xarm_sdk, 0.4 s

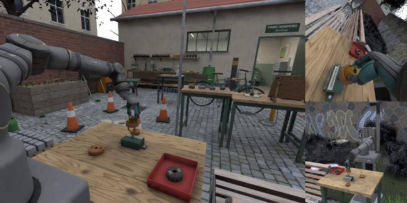R 525 6 135, 0 1 -100, -40 -92 -1, 23, tips 12 21 104, 19 56 106, 3 57 105. Base. Camera -1 -298 361, 90 36 -25, 38 -92 2
arm.set_servo_cartesian([524.6, 5.8, 134.8, -179.6, 0.1, -23.4])
arm.set_gripper_position(238)
arm.move_thumb(12.3, 21.4, 104.2)
arm.move_index(18.7, 55.9, 105.7)
arm.move_middle(3.3, 57.2, 105.4)
base.move(0.0, 0.0, 0.0)

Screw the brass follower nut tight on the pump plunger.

arm.set_servo_cartesian([523.5, 5.7, 135.2, -179.4, 0.2, -45.2])
arm.set_gripper_position(76)
arm.move_thumb(16.3, 41.4, 98.2)
arm.move_index(16.5, 40.5, 100.5)
arm.move_middle(3.9, 47.4, 102.3)
base.move(0.1, 0.0, 0.0)
